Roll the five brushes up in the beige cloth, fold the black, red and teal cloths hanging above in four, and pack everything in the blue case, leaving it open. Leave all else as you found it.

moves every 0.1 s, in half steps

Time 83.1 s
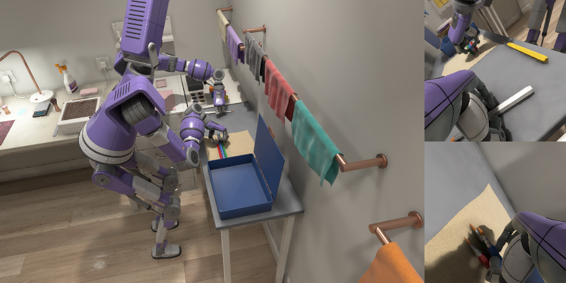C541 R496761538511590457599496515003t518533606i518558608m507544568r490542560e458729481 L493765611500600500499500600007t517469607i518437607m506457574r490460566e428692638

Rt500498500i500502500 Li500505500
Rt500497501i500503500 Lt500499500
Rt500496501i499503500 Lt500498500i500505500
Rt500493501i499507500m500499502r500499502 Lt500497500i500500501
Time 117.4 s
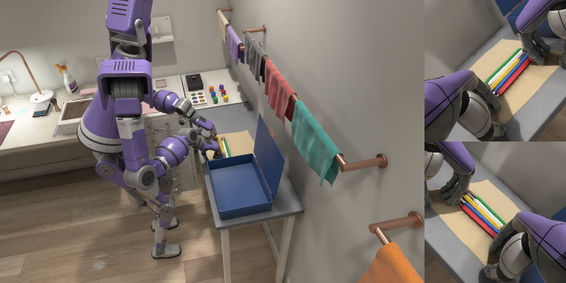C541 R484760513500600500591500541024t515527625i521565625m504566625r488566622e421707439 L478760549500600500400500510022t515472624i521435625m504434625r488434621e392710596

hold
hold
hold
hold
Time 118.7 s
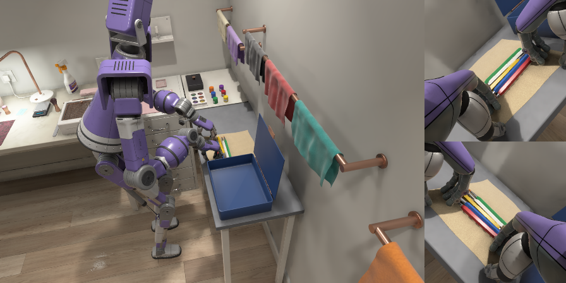C541 R484760513500600500591500541024t515527625i521565625m504566625r488566622e421707439 L478760549500600500400500510022t515472624i521435625m504434625r488434621e392710596

hold
Rt500506500i500495500m500495500r500494500 Lt500494500i500504500m500504500r500505500
hold
Rt501507500i500495500m500495500r500494500 Lt500494500i500504500m500505500r500505500
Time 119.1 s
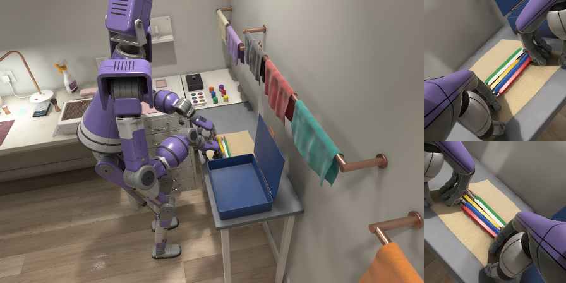C541 R484760513500600500591500541018t514530625i521562625m504563625r488562622e421707439 L478760549500600500400500510017t515470625i521438625m504437625r488438622e392710596

Rt501507499i500495500m500495500r500494500 Lt500494499i500504500m500505500r500505500
Rt501508499i500495500m500495500r500494500 Lt500494499i500504500m500505500r500505500
Rt500507499i500494500m500495500r500494500 Lt500494499i500504500m500505500r500505500
Rt500505500i500494500m500495500r500494500 Lt500496500i500504500m500505500r500505500
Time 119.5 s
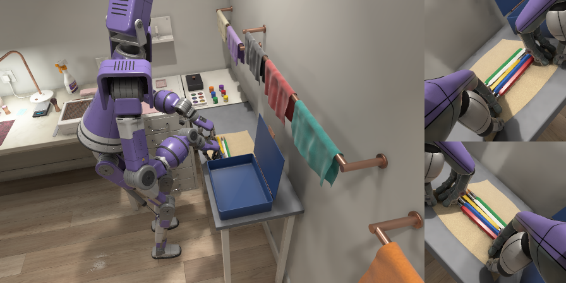C541 R484760513500600500591500541004t515537624i521556626m504557625r488554622e421707439 L478760549500600500400500510006t515464624i521442625m504443625r488444622e393710596

Rt500504500i500494500m500495500r500494500 Lt500497500i500504500m500505500r500505500
Rt500504500i500493499m500495500r500494499 Lt500497500i500505500m500505500r500505500
Rt500505500i500494498m500495500 Lt500496500i500505500m500505500r500505500
Rt500506500m499494500 Lt500496500i500506499m500505500r500505500
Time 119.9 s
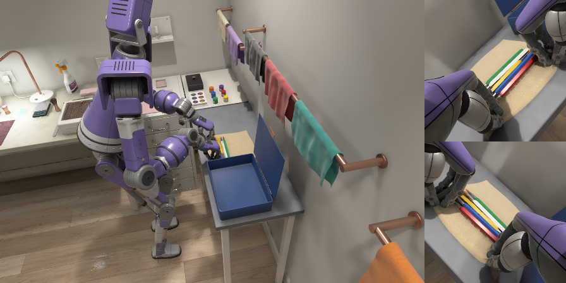C541 R484760513500600500591500541000t515540625i521550626m504551626r488547621e421707439 L478760549500600500400500510000t515460624i521446626m504450625r488450622e392710596

Rt500507499 Lt500495500i500507499m500504500
Rt500506498m500498499 Lt500495500
Rt501510496i499495498m501498498 Lt500494500
Rt501513495i499493497m501497497 Lt500496498i499502499
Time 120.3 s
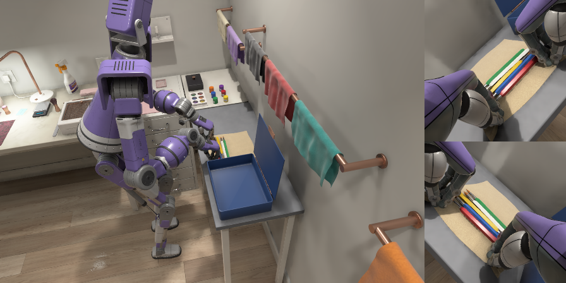C541 R484760513500600500591500541000t514542625i521550625m504549626r488547621e421707439 L478760549500600500400500510000t515459626i522449626m504452626r488453622e392710596

Rm500497498 Lt500492496i499505498m501503498
Rt502511496 Lt501486495i498510497m501504498
hold
hold
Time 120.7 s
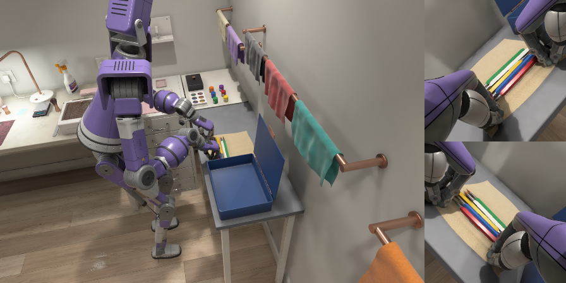C541 R484760513500600500591500541000t514544624i521550625m504549625r488547621e421707439 L478760549500600500400500510000t515457625i521449626m504454625r488453622e392710596

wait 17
R501502498 L499502502
R501498498 L500500500
R503494499 L502494501
R503490499 L502488501e505496508
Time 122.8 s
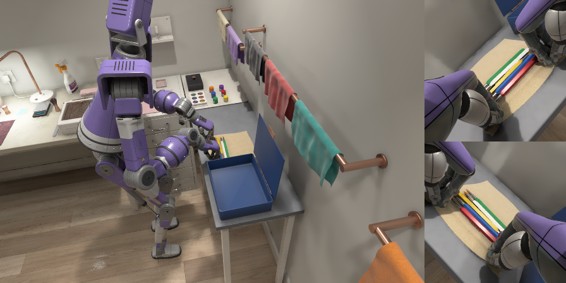C541 R484759513500600500591500541000t514544624i521550625m503548625r488547621e421707439 L478759549500600500400500510000t514457625i521450626m504454625r488453622e393710596

R504486501 L504486501
R504484501 L502486501
R504486501e511498493 L502486501
R503486499 L504486501
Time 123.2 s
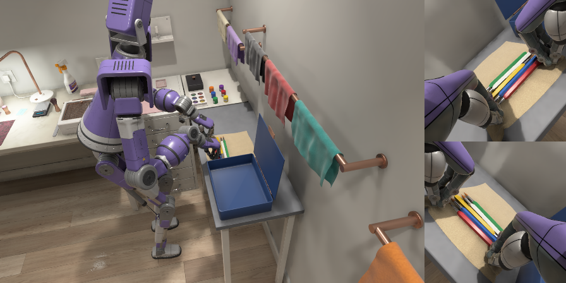C541 R485756513500600500591500541000t514544624i521550625m503548625r488547621e423707439 L479757549500600500400500510000t515457625i521450626m504454625r488453622e394710597

R502490501t502504499i499497499m501501500r500504500 L504488501
R502492501 L503492499t500500499i500500499m500496500r500496500
L500496500
Rt501502499i500497499
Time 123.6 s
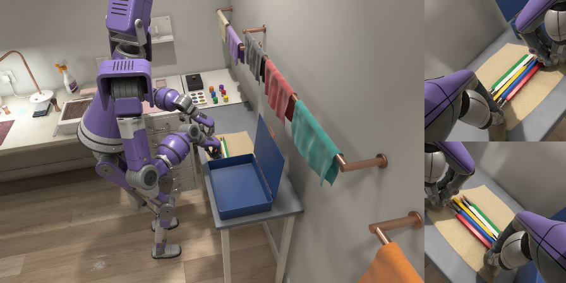C541 R485755513500600500591500541000t514543625i521552626m504550626r488550621e424707438 L479755549500600500400500510000t514459625i521450625m504451625r488451622e394710597

Lt501496499i500501500
Ri500498499
Rt501503499
Ri500498499 Lm500501500
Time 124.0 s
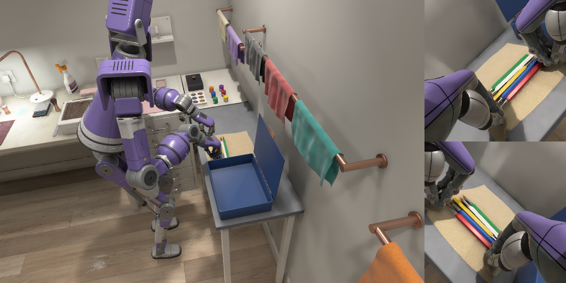C541 R485755513500600500591500541000t514543624i521552626m504550625r488551621e424707438 L479755550500600500400500510000t514459625i521449626m504450625r488450622e394710597

Ri500497499 Li500501499
hold
R497500501t501501499i500499500m500501500r500502500 L501500498t501498499i500499500m500499500r500498500
R497502503t500495500i500505500m500506500r500506501 L499502496t501503500i500493501m500494500r500494500
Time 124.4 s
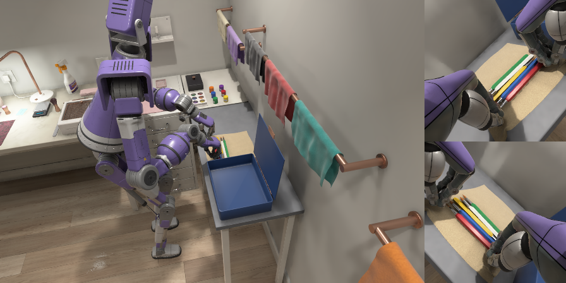C541 R485755513500600500591500541000t514543624i522552626m504550625r488552621e424707438 L479755549500600500400500510000t514460625i521450625m504449625r488448622e394710597

R494504506t500490500i501509500m500510501r500510500 L496504492t501508500i501490501m500490501r500491500
R490504509t500490500i501509500m500510500r500509500 L495504490t501508499i501488501m500491500r500491500
R490504511i499506500r500505500 L496506488i500492499
R492506510 L497508490
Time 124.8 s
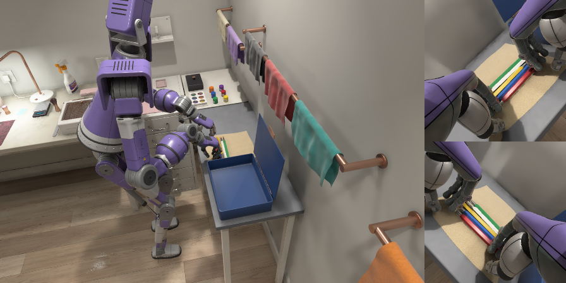C541 R483756515500600500591500541014t514532624i522561626m504561625r488561622e423707440 L478756547500600500400500510013t515467624i522439626m504439625r488439622e394711595

R494510506i499500500 L498510493i499499499
R497512503t501500501 L499510497
R497514501 L498512499
R500512500 L498512499
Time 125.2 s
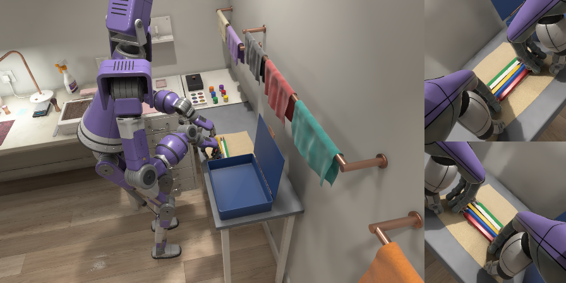C541 R483758516500600500591500541014t515532625i521561626m504562625r488562622e422708441 L478758547500600500400500510014t515468624i521439625m504439625r488438622e393711595

R500510500 L500510500
R500508500 L500508500
hold
L500502500
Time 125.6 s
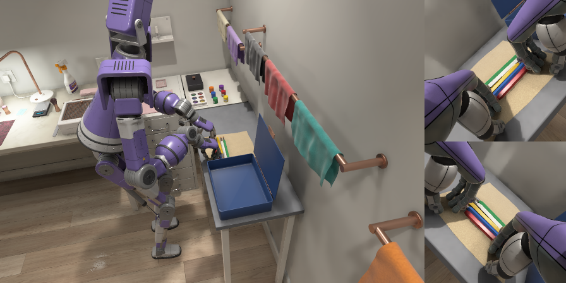C541 R483759516500600500591500541014t515532625i521561626m504562625r488562622e421708441 L478759547500600500400500510014t515468624i521439625m504439625r488438622e393711594

hold
hold
R502500501t500497500i500503500m500503500r500503500 Lt500505501i500495501m500495500r500495500
R504500501t500491500i500509500m500508500r500509500 L502500501t500510501i500490501m500489500r500490500
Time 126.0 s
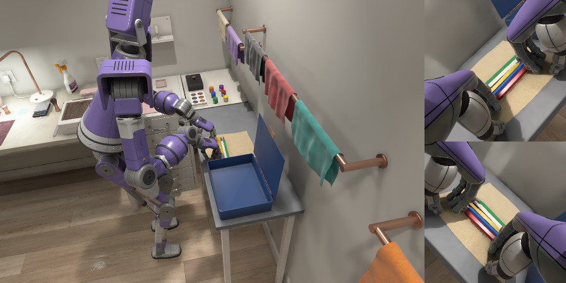C541 R483759516500600500591500541018t515531625i521563626m504563625r488563622e421708441 L478759547500600500400500510020t515471624i521436626m504436625r488435622e393711594

R506500502t500488500i500512500m500512500r500511500 L506500500t500511500i500489500m500488500r500489500
R506500500m500511500r500509500 L508500501
R508500501m500508500 L510500502
R508500501 L509500503
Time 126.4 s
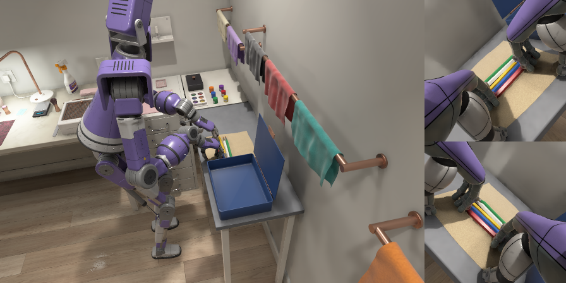C541 R484759516500600500591500541040t515520625i521573626m504576625r487574622e422708441 L480759547500600500400500510038t515480624i521426625m504426625r488426622e394711594

R508500501m500501500 L510500502
R508500501m500499500 L508500501
R510500502m500498500 L508500501
R509502503m500498500 L508500503
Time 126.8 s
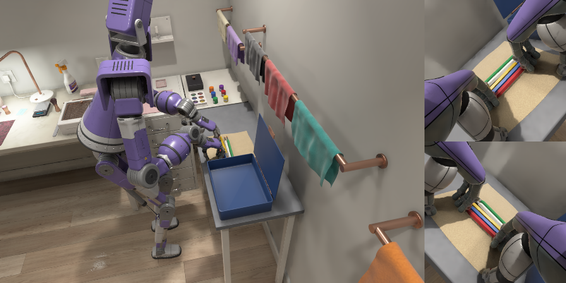C541 R486759516500600500591500541040t515520625i521574626m504575625r487574622e424708442 L481759547500600500400500510038t515480624i521426625m504426625r488426622e396711594

R508502501m500498500 L510500502
R506500500 L508500501
R506500500 L506500500
L504500501
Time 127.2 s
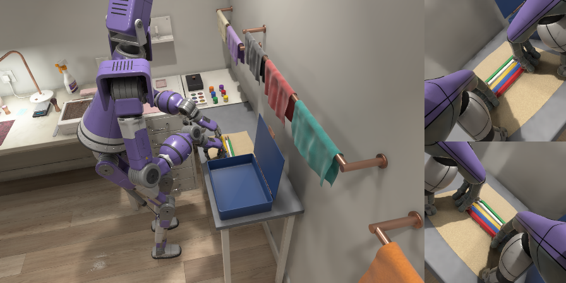C541 R487759517500600500591500541039t515520625i521574626m504573625r487574622e425709443 L483759547500600500400500510038t515480624i521426625m504426625r488426622e397711594

R502500501
hold
hold
hold
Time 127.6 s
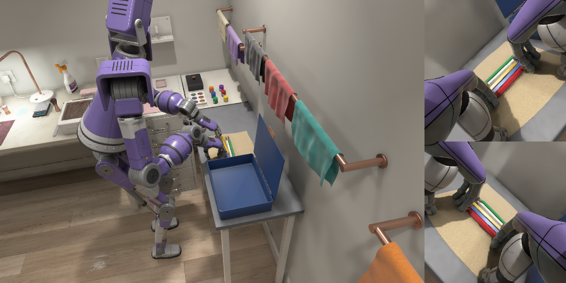C541 R487759517500600500591500541039t515520625i521574626m504573625r487574622e425709443 L483759548500600500400500510038t515480624i521426625m504426625r488426622e397711594

R502500501 L502500501501500498500
R502500501501500498500 L503500499
R502502501 L503500499501500498500
R502506501 L503502499
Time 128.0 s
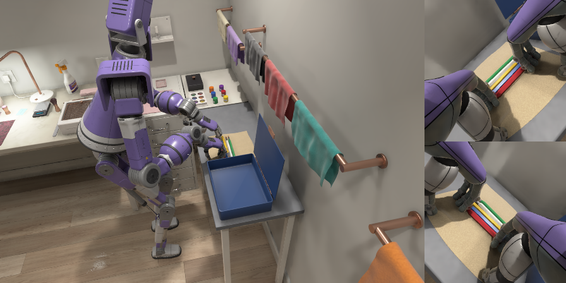C541 R488760517501600500591499541039t515520625i521574626m504573625r487574622e425709443 L484759548501600501400501510038t515480624i521426625m504426625r488426622e397712594

L503504499
R500506500 L503504499
Rm500501501 L502504501
L500504500
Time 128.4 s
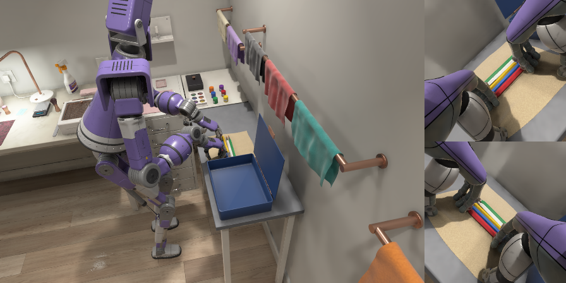C541 R488760517501600500591499541039t515519625i521574626m504573625r488574622e425709443 L484760547501600501400501510038t515480624i521426625m504426625r488426622e398712593

Rt500500499 L500504500
Lm499499500
Rm499501500
Rm499502500
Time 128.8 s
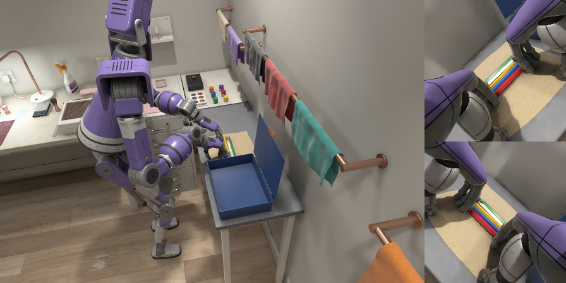C541 R488760517502600500591498541039t515519624i521574626m504573625r488574622e424709443 L484760547501600501400501510039t515480624i521426625m503426625r488426622e398712593

Lt501500501
Rt500504501i500495500m500495500r500495500 Lt500496501i500505500m500504500r500505500
Ri500494500m501495500 Lm501505500
Rt500504500i500494500m501495500r500495500 Lt500494500i500505500m501505500r500505500
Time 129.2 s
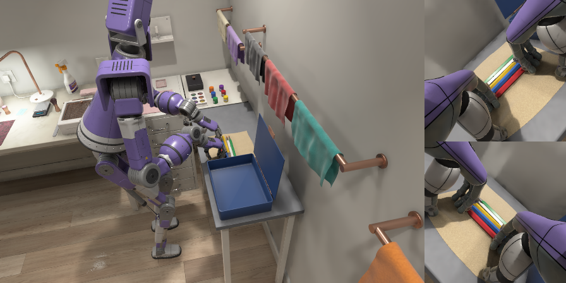C541 R488760517502600500591498541031t515522625i521569626m504569625r488569622e424709443 L484760547501600501400501510033t514478625i521431625m504430625r488430622e398712593

Rt500506500i500494500m500496501r500495500 Lt501493499i500505500m500505500r500505500
Ri500494500m500496501r500495500 Lt501493499i500505500m500505500r500505500
Rt500505500i500494500m500496501r500495500 Li500505500m500505500r500505500
Rt500505500i500494500m500496500r500495500 Lt500496500i500505500m500505500r500505500
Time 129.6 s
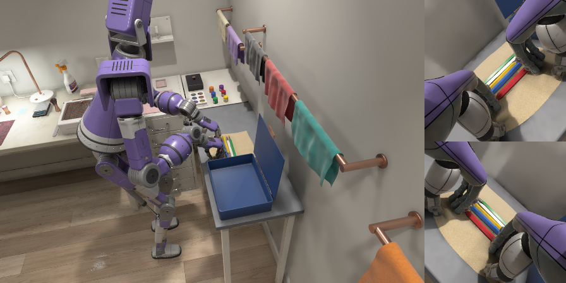C541 R488760517502600500591498541018t515528625i521561626m504561625r488563621e424709443 L484760547501600501400501510020t515471624i521437626m504437625r488437622e398712593

Rt500505500i500494500m500496501r500495500 Li500505500m500505500r500505500
Rt500505500i500494500m500496501r500495500 Lt500497500i500506500m500505500r500505500
Rt500506500i500493500m500495500r500495500 Lt500496500i500506500m500505500r500505500
Rt500506499i500493499m500494499r500495500 Lt500496500i500506500m500505500r500505500
